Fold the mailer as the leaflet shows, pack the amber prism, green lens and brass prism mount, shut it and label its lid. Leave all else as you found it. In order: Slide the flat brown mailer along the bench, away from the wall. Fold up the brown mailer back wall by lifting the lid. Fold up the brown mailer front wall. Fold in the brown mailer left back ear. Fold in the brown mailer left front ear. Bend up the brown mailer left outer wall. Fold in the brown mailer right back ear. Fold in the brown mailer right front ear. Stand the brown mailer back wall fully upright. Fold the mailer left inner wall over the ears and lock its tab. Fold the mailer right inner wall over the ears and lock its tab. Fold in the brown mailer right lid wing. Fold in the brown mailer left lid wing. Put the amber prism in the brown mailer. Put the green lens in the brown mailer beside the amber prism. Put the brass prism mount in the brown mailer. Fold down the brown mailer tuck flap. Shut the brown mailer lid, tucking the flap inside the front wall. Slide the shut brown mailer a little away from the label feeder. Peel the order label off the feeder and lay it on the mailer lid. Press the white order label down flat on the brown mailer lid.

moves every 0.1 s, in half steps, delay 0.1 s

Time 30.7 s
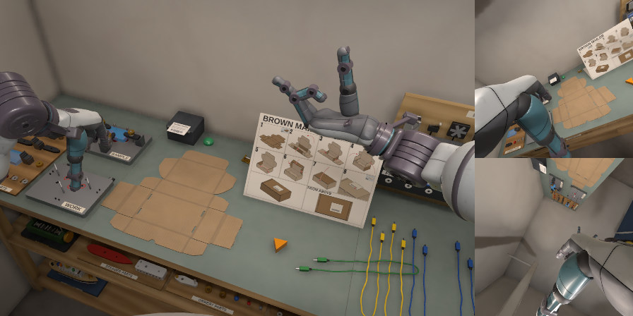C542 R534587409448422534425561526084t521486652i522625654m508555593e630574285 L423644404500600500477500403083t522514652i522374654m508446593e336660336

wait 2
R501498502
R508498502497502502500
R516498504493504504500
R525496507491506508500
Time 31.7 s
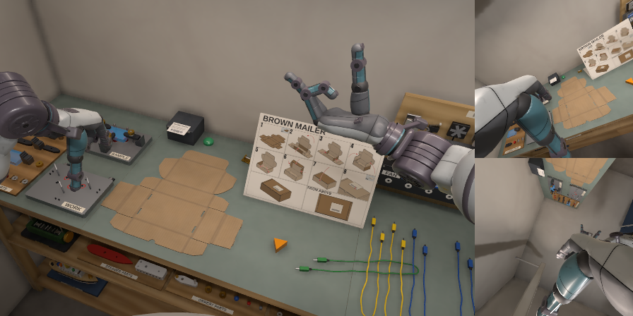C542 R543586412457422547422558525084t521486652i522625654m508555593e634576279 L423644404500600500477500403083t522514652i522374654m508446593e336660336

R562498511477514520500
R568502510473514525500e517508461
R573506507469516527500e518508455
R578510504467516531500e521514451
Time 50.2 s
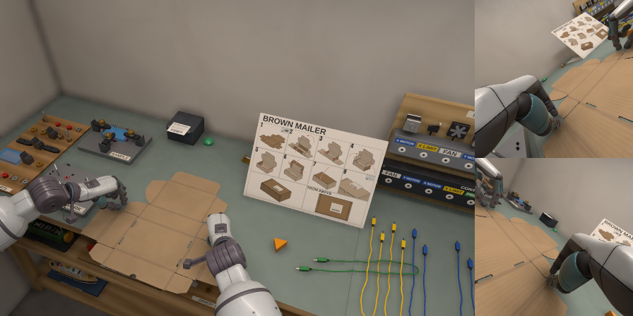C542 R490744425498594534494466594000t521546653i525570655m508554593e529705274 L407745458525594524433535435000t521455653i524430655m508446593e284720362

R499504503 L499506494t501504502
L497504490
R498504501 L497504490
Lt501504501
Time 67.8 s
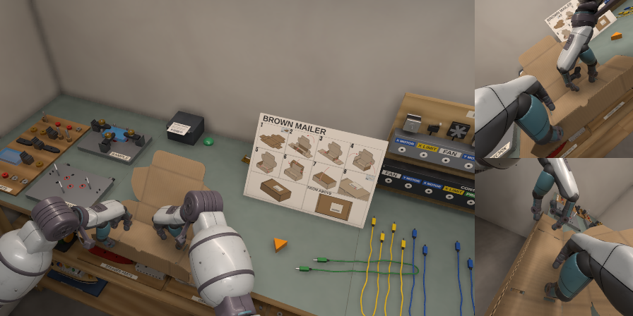C542 R454744423499600501416499554023t522528653i522589655m509554593e510707307 L419734422504600506448507415026t521475653i522411655m509446593e324745347

L509516525t501491499
R499532498t500497501
L501506506
L499502503
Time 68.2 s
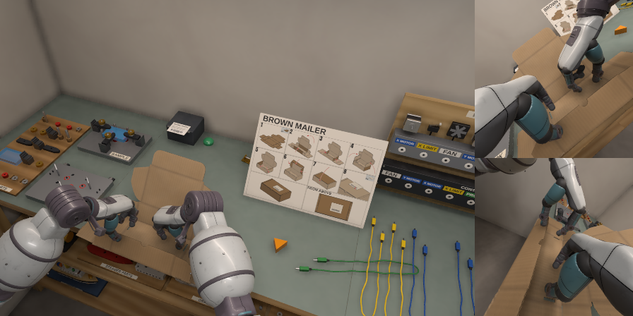C542 R454744423499600501416499554023t522528653i522588655m509554593e510707307 L420736425502600503448504415023t521472653i522411655m509446593e325744349

L495490487
R501532497497498499500 L488472468
L482454453503500498500t500497499
Ri500504500 L480446454505500497500
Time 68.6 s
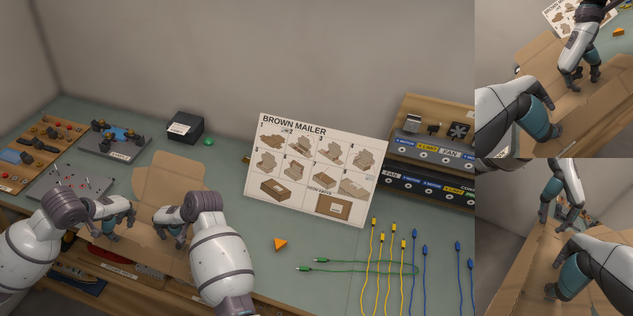C542 R454744423499600500416499554023t522528653i522588655m509554593e510707307 L418730419503600504448505415019t522467653i522411655m509446593e324745348

Rt499496500 L488464470t500501500
Lt500505501
Lt500505501
Rt500498500 Lt500504501
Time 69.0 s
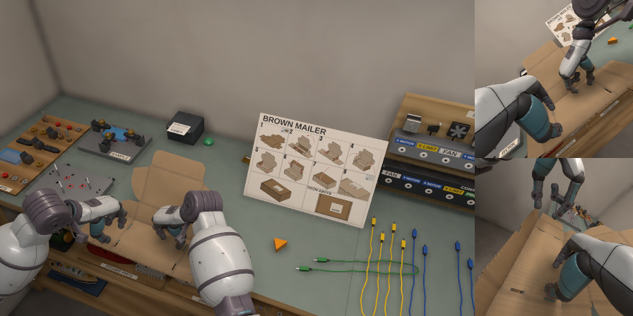C542 R454744423499600500416499554024t521527653i522590654m509554593e510707307 L416725415504600506448507415021t522469653i522411655m509446593e323745348

Rt500505500i500496500m500500499
Rt501510499i501491499m500499496
Rt501515498i502486498 L501504506
Rt501514498i502487498m500500496
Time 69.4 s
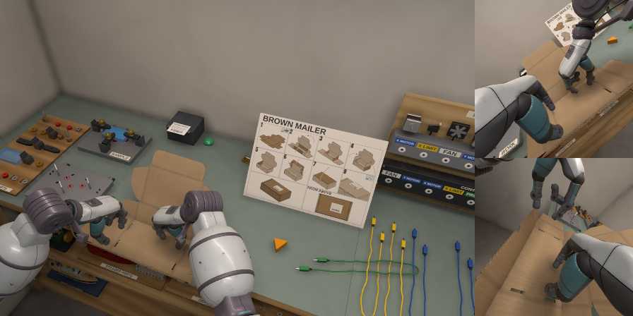C542 R454744423499600500415499553020t521529653i522587654m509553590e510707307 L416725415504600506448507415023t521472654i522411655m509446593e323745348

Rt501510498i501491498m500500496 L501504506
Rt501503499i500499500m500500496
Rt500499500i499503501m500500496
Rt500497501i499505502m500500496
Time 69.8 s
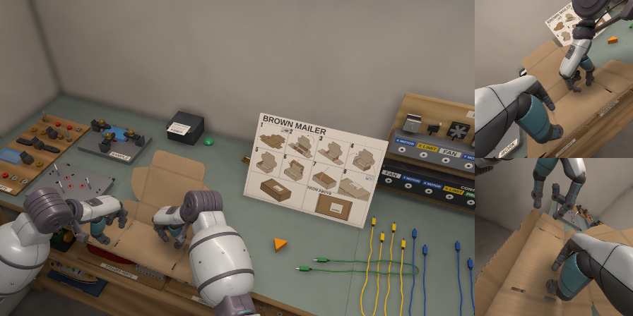C542 R454745423500600500415500553011t522535651i524578652m509554585e510707308 L416725416504600506448507415023t521472654i522411655m509446593e323745348

R499530498t500496501i499507502m500501498 L492506518497504495500
Ri499508502m500501500 L473514550490510487500
Rt500495502m500501503 L456522576484514479500
Rt500494502i499509502m500500504 L446524586481516474500
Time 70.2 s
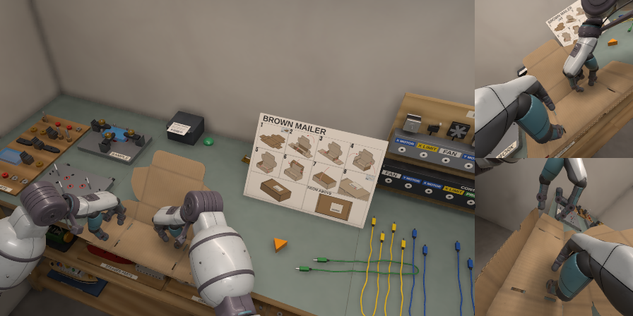C542 R455745423500600500415500553011t522535651i524578653m509554584e510707307 L412727423512599499444506418023t522472654i522411655m509446593e319744348

R499532498m500500504 L447522588481518474500
Rm500500504 L450522586481518474500
Rt500494501 L453522587481516474500
Rm500500502 L455526586481516474500
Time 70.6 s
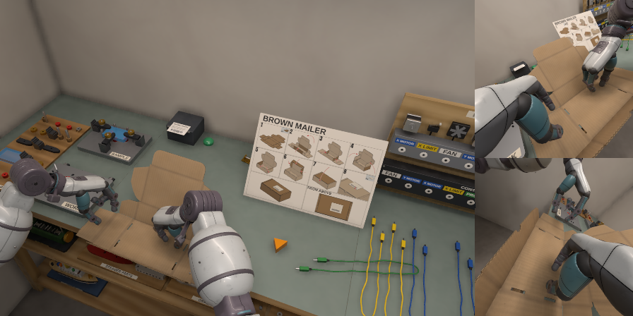C542 R454744423500600500415500553012t521535652i524579653m509554589e510707307 L401731440528594482434505425023t522472654i522411655m509446593e314741352

Rm500500502 L469526587485512481500
L496528590492502491500
L530530573498496497500
L558532536
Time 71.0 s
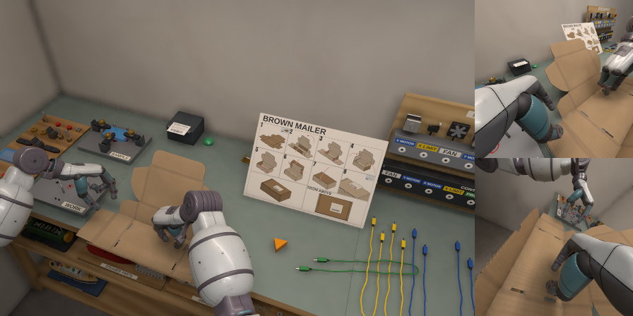C542 R454745423500600500415500553012t521534652i524579653m509554590e510707307 L400736457537589473432506427023t522472654i522411655m509446593e318735361

L560528507501496502500
L534516499
Rm500500501 L506508487503500501500
L486504464503502498500e484524468
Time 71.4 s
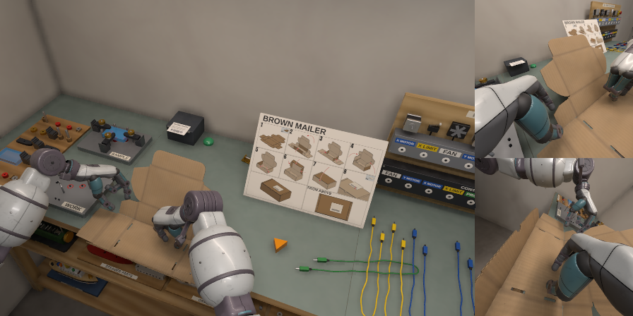C542 R454745423500600500415500553012t521534652i524579653m509554591e510707307 L407739457536590474432506427023t522472654i522411655m509446593e322736360

L481502446506508499500e474528459
L489498444513518502500
L499494454518524503500
L507498464520528502500
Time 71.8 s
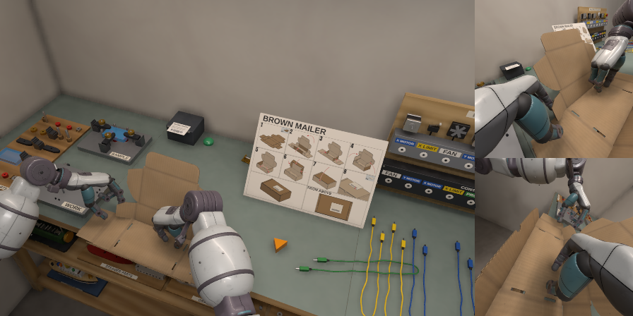C542 R454745423500600500415500553012t521534652i524579653m509554591e510707307 L404738446533592479425513435024t522472654i522411655m509446593e316740353

L512500472520530502500
L515502478518530503500i500501499
L518502483518530503500
L520504486518530503500
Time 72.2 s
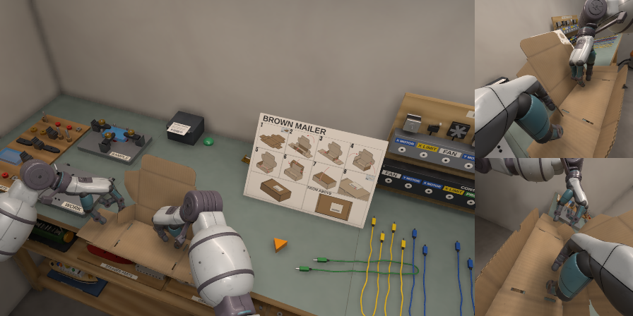C542 R454745423500600500415500553012t521534652i524579653m509554591e510707307 L407738440528595487413519455023t522472654i522412654m509446593e314740353

L522504490518532503500
L526508492516532504500
L528508493515532505500
L532508496513532506500
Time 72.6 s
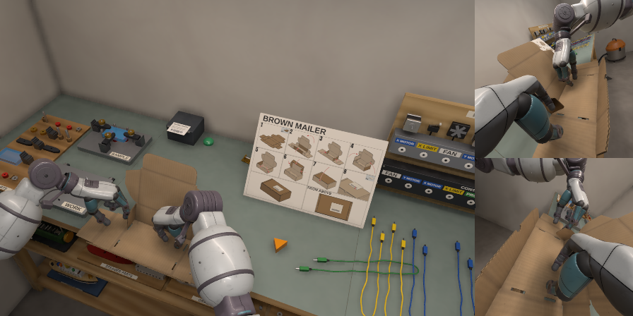C542 R454745423500600500415500553012t521534652i524579653m509554591e510707307 L411739438522597494404521479023t522472654i522412654m509446593e315737357

L536510502514532508500i500499501
L543514507513532511500
L546516513510524513500
L545518518504512511500
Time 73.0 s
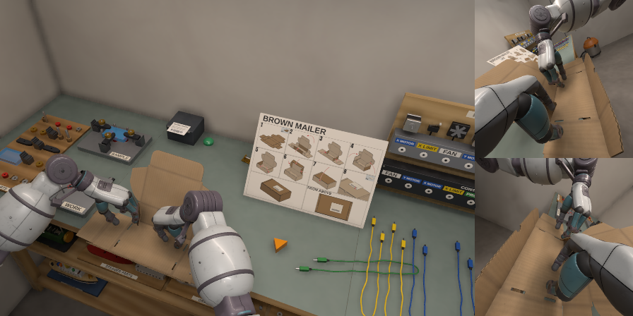C542 R454745423500600500415500553012t521534652i524579653m509554591e510707307 L419741438514599499401514502023t522472654i522412655m509446593e320732364

L535518517502504508500
L519512512500500504500
hold
Li499499500
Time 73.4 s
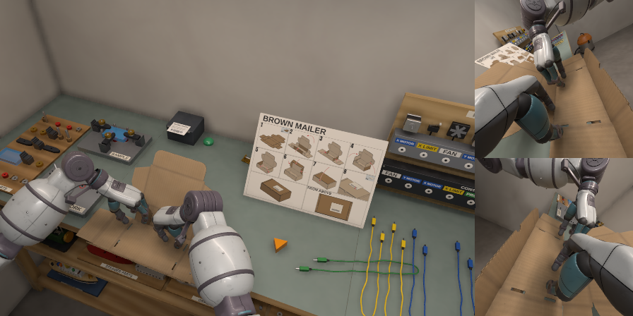C542 R454745423500600500415500553012t521534652i524579653m509554591e510707307 L424743440510599500401510504023t522472654i522412655m509446593e325730367

L484500496500504496500
L452492481499512487500e464518477
L423488478500514479500
L406484485497504474500
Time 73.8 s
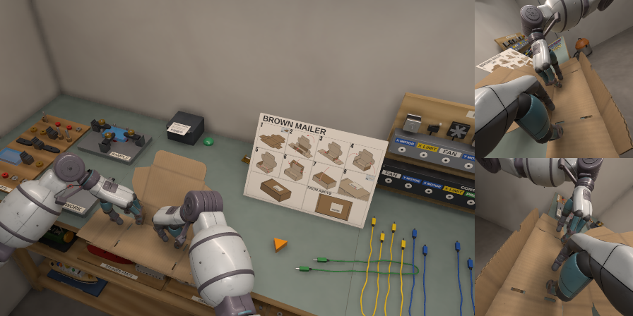C542 R454745423500600500415500553012t521534652i524579653m509554591e510707307 L415741437518598499402518510024t522472654i522411655m509446593e318733362

L401480492496494477500
L401478492497488483500
L408480477498490492500
L417490448
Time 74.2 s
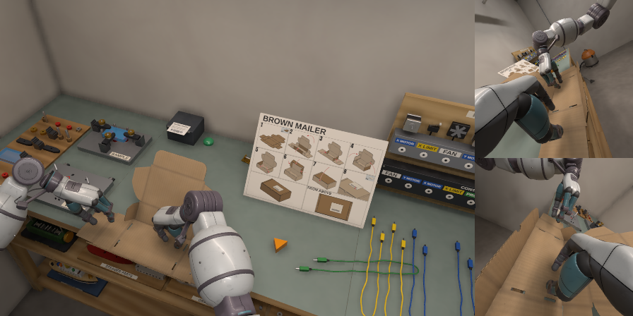C542 R454745423500600500415500553012t521534652i524579653m509554591e510707307 L395735433531595500405531504024t522472654i522411655m509446593e302737352

L430500427e434520434
L441508414e440524424
L462520418e453524426
L496540433
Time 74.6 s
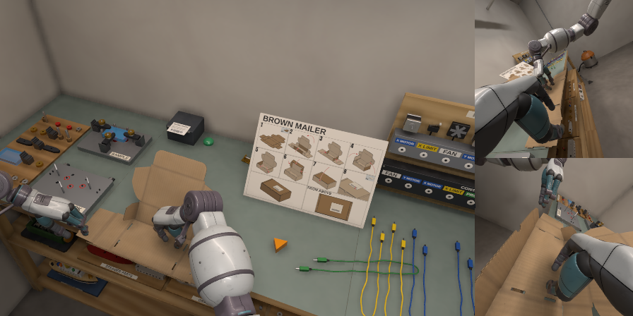C542 R454745423500600500415500553012t521534652i524579653m509554591e510707307 L382736416531595500405531503024t522472654i522411655m509446593e289742337

L516544456
L516528479
hold
hold
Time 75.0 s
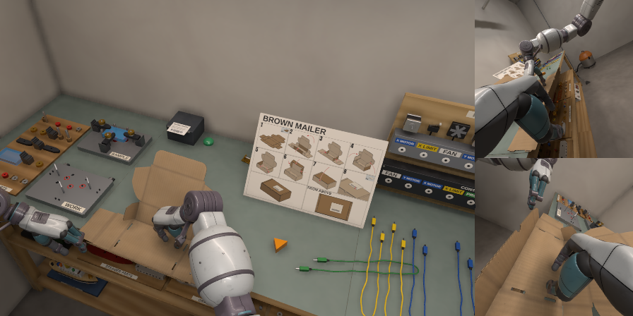C542 R454745423500600500415500553012t521534652i524579653m509554591e510707307 L384741410531595499405531503024t522472654i522411655m509446593e288744331

hold
L512500530
L525498555
L539496568500508500500
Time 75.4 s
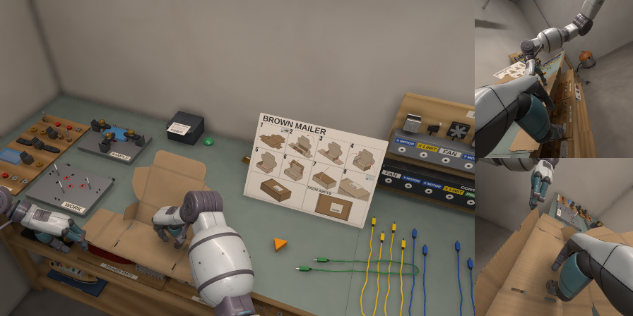C542 R454745423500600500415500553012t521534652i524579653m509554591e510707307 L386741415531595499405531504024t522472654i522411655m509446593e291743336

L549498562500516500500
L562500548500520504500e562478573
L572504533501522509500i500499500
L578506511502516512500
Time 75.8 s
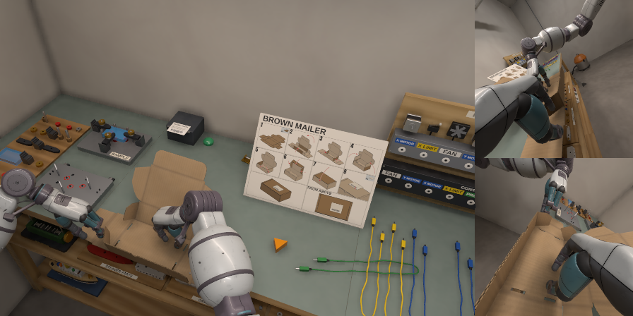C542 R454745423500600500415500553012t521534652i524579653m509554591e510707307 L398740424528596495406529517023t522472654i522412655m509446593e303738351

L574508492504506516500
L560512472504502519500
L546512464505500520500
L531512462504500516500
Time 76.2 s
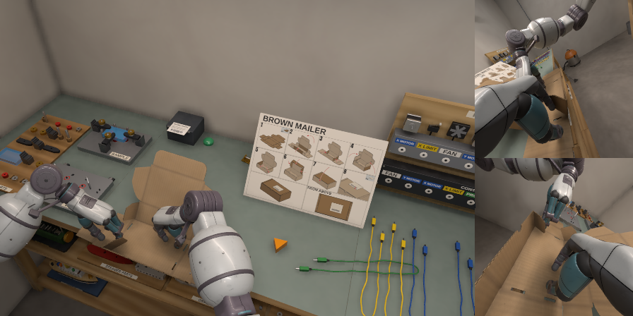C542 R454745423500600500415500553012t521534652i524579653m509554591e510707307 L410742420515599497403515521023t522472654i522412655m509446593e310737356

L519510464501500511500
L509508479
hold
hold
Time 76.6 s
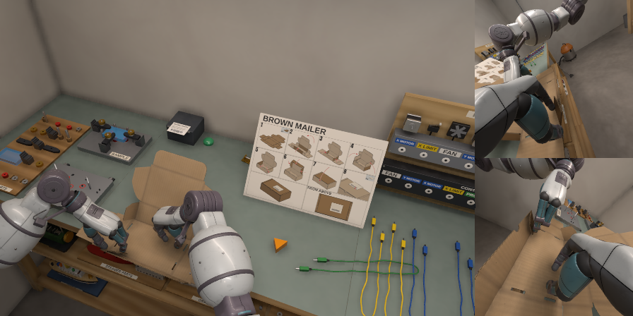C542 R454745423500600500415500553012t521534652i524579653m509554591e510707307 L413743414510599498403510521023t522472654i522411655m509446593e310737355

L498502508499500498500i500499499
L484496537499496489500
L467490567497494479500
L450488570495488471500e484508484
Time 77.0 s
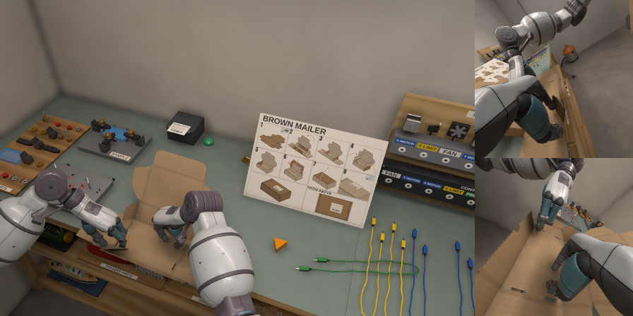C542 R454745423500600500415500553012t521534652i524580653m509554591e510707307 L410741421518598497403518518024t522472654i522411654m509446593e309737355

L440490553495480471500i500501501e475520464
L425484538496474472500e461524451
L418474533498476473500
L443484521500484484500
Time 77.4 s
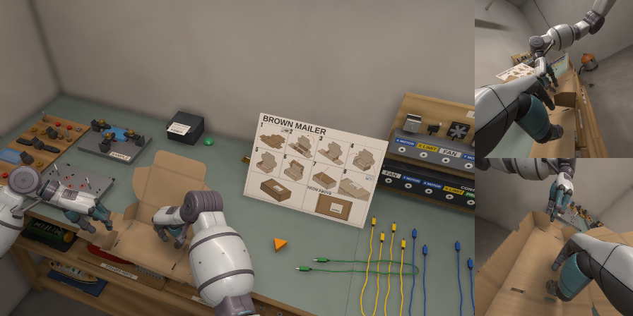C542 R454745423500600500415500553012t521534652i524579653m509554591e510707307 L395736430539592499408539503024t522472654i522411655m509446593e302741347

L480498509
hold
hold
hold
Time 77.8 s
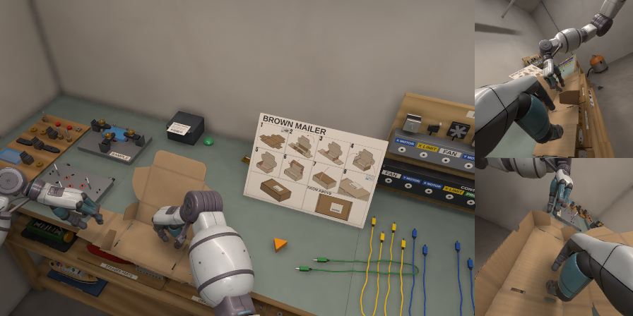C542 R454745423500600500415500553012t521534652i524579653m509554591e510707307 L393736431541591500409541500024t522472654i522411655m509446593e300741345

hold
L477508504500496484500
L451512503501492469500
L435516503500490463500
